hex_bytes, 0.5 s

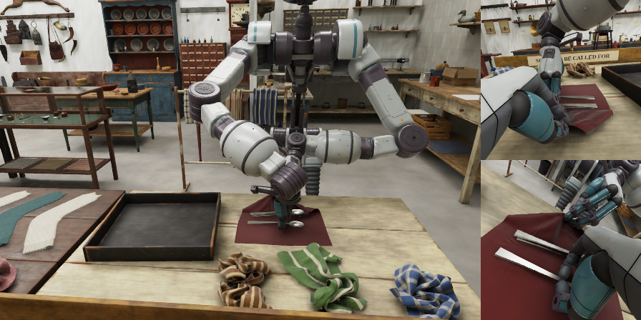R 135 602 936, 0 100 1, 22 -1 98, 0, tips 24 44 133, 28 67 135, 8 55 81. L 129 561 1092, -46 80 -38, -18 34 92, 0, tips 20 -49 154, 30 -63 155, 5 -61 155. Base. Camera 1402, -1 36 93, 100 2 0

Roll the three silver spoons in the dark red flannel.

7F47FE7AF800800800FEF800800800800800800800800800800800800800800800FFF800800800800800800800800800800800800
